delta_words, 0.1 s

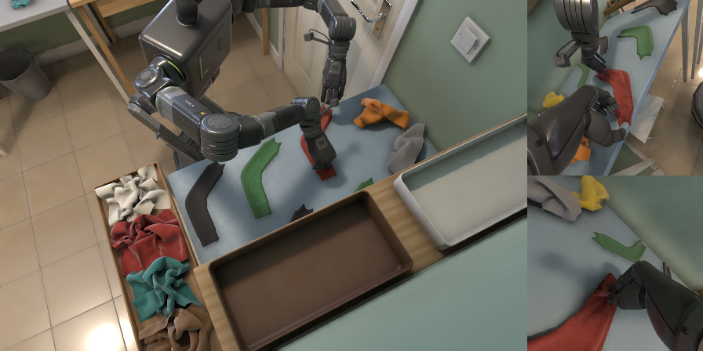R 175 1014 486, 3 100 -4, 53 -5 -84, 0, tips 15 40 126, 19 53 126, 4 50 127, -13 47 122, -28 49 109. L 195 965 734, 0 100 0, 15 0 99, 39, tips 15 -20 124, 21 -74 125, 4 -74 125, -13 -75 122, -27 -77 109. Base. Camera 1043, -3 92 40, 100 3 0

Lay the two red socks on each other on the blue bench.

R right 0 open 1t503529487i501485494m501492495r500503500l500502501 L right 0 close 1t500500500i500500500m500500500r500500500l500500500 B500500500
